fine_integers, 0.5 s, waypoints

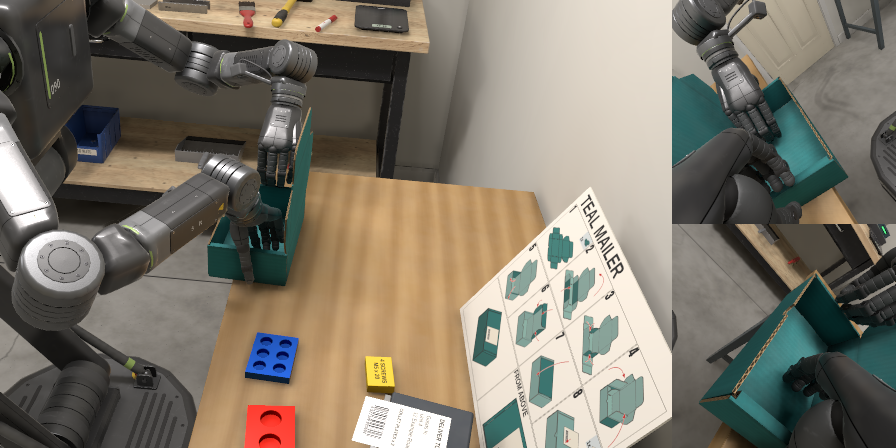R 404 -100 874, 20 -13 -97, 5 99 -12, 87, tips 15 -4 125, 21 99 125, 4 97 126, -13 98 122, -27 96 106. L 401 96 931, -4 1 -100, 6 100 1, 17, tips 15 -30 124, 21 -61 124, 4 -63 124, -13 -66 122, -28 -67 109. Base. Camera 535 -1088 1637, 0 83 -56, 100 5 8
40400,-10037,87357,579,29330,-1814,8681,1543,-377,12458,2113,9928,12484,401,9680,12565,-1289,9811,12174,-2726,9634,10639,40143,9627,93148,-973,-31008,-187,1670,1498,-3026,12364,2091,-6083,12392,403,-6309,12365,-1259,-6551,12155,-2790,-6724,10900,0,0,0

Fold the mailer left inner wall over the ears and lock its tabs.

48211,-9121,86994,45,29328,-2462,7034,1461,-403,12454,2213,8628,12684,405,9668,12562,-1297,9832,12171,-2751,9782,10564,47465,11222,92757,-296,-31008,-331,2524,1513,-3029,12377,2098,-7114,12641,325,-7006,12733,-1255,-6544,12158,-2778,-6691,10899,4,-13,-4
